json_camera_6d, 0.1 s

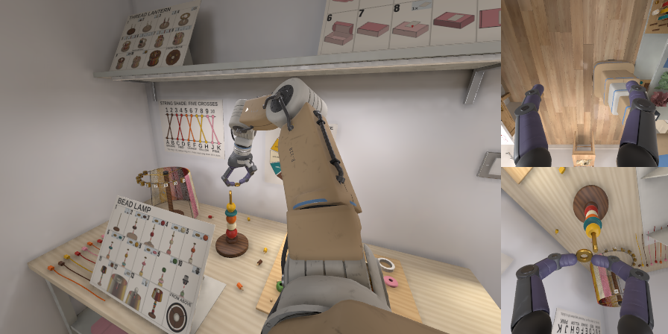R -53 68 751, -16 82 55, -84 18 -51, 19, tips 0 -19 130, 0 17 131. L -518 372 -170, 0 95 33, 36 -30 88, 126, tips 0 75 146, 0 -74 147. Base. Head -69 19. Camera 593, 0 -95 -33
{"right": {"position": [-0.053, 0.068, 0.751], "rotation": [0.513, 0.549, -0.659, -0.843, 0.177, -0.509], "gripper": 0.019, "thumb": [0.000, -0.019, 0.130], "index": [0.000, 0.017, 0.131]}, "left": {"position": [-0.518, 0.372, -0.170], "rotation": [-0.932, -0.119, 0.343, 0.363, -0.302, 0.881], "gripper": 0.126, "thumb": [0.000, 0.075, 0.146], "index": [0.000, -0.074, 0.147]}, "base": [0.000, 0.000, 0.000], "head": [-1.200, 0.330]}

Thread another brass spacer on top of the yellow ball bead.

{"right": {"position": [-0.075, 0.072, 0.755], "rotation": [0.522, 0.556, -0.647, -0.835, 0.178, -0.521], "gripper": 0.004, "thumb": [0.000, -0.012, 0.127], "index": [0.000, 0.007, 0.126]}, "left": {"position": [-0.517, 0.372, -0.170], "rotation": [-0.932, -0.119, 0.343, 0.363, -0.303, 0.881], "gripper": 0.126, "thumb": [0.000, 0.075, 0.146], "index": [0.000, -0.074, 0.147]}, "base": [0.000, 0.000, 0.000], "head": [-1.200, 0.333]}
